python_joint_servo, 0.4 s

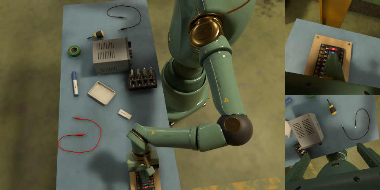R joints 133 18 -95 95 -94 114 -141, 409 -41 1192, 0 0 -100, 0 -100 0, 110. L joints 67 100 -86 108 77 -93 -34, 294 667 913, -6 61 -79, 99 10 0, 0. Torso joints 313. Base. Camera 299 686 1759, -1 -40 -92, -100 2 0
right.servo_j([2.329, 0.316, -1.655, 1.664, -1.636, 1.995, -2.459])
right.gripper.move(0.110)
left.servo_j([1.168, 1.745, -1.495, 1.886, 1.346, -1.621, -0.599])
left.gripper.move(0.000)
torso.move(0.313)
base.move(0.000, 0.000, 0.000)

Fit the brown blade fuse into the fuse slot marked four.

right.servo_j([2.321, 0.318, -1.658, 1.667, -1.638, 1.989, -2.455])
left.servo_j([1.326, 1.783, -1.514, 1.966, 1.470, -1.794, -0.588])
left.gripper.move(0.043)
torso.move(0.316)
